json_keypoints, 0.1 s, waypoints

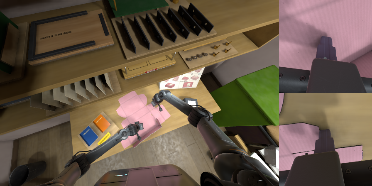R 445 -187 13, 1 -1 -100, 45 -89 1, 0. L 254 -27 17, 19 -38 -91, 0 -92 39, 0. Base. Head -5 69. Camera 216 -5 973, 36 -3 -93, -9 -100 0
{"right": {"points": [443.8, -185.5, 132.8, 440.2, -178.0, 12.7, 449.3, -195.8, 13.0]}, "left": {"points": [230.9, 18.2, 125.6, 254.1, -36.3, 20.8, 254.0, -17.9, 13.1]}, "base": [0.0, 0.0, 0.000], "head": [-0.087, 1.200]}

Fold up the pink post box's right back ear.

{"right": {"points": [446.1, -185.8, 156.6, 436.2, -167.8, 37.9, 445.5, -185.9, 36.2]}, "left": {"points": [229.5, 17.2, 118.2, 254.1, -36.6, 13.2, 253.8, -17.7, 5.5]}, "base": [-0.1, 0.0, 0.000], "head": [-0.079, 1.193]}
